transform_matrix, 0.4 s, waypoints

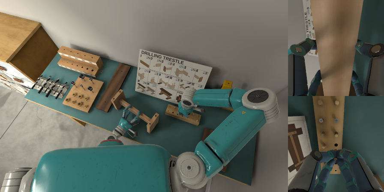R 359 -350 88, -1 -1 -100, -35 94 0, 1, tips 0 -8 122, 7 0 123, 0 7 123, -8 0 123. L 389 -65 77, 78 -63 -1, -44 -54 -72, 79, tips 0 48 123, 45 0 122, 0 -45 122, -48 0 122. Base. Camera 28 -166 1025, 44 4 -90, -4 -100 -7
right matrix: -0.936 -0.353 -0.006 0.359 -0.353 0.936 -0.005 -0.350 0.008 -0.003 -1.000 0.088; gripper: 0.001; thumb: 0.000 -0.008 0.122; index: 0.007 0.000 0.123; middle: 0.000 0.007 0.123; ring: -0.008 0.000 0.123
left matrix: -0.444 -0.442 0.780 0.389 -0.565 -0.537 -0.626 -0.065 0.695 -0.719 -0.011 0.077; gripper: 0.079; thumb: 0.000 0.048 0.123; index: 0.045 0.000 0.122; middle: 0.000 -0.045 0.122; ring: -0.048 0.000 0.122
base: 0.000 0.000 0.000

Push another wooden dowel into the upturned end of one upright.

right matrix: -0.833 -0.553 -0.006 0.355 -0.553 0.833 -0.006 -0.339 0.009 -0.002 -1.000 0.102; gripper: 0.000; thumb: 0.000 0.012 0.108; index: -0.022 0.000 0.098; middle: 0.000 -0.022 0.099; ring: 0.021 0.000 0.099
left matrix: -0.446 -0.440 0.780 0.389 -0.565 -0.537 -0.626 -0.065 0.694 -0.720 -0.009 0.077; gripper: 0.064; thumb: 0.000 0.007 0.110; index: -0.014 -0.008 0.083; middle: 0.007 0.015 0.084; ring: 0.005 -0.005 0.097
base: 0.000 0.000 -0.001
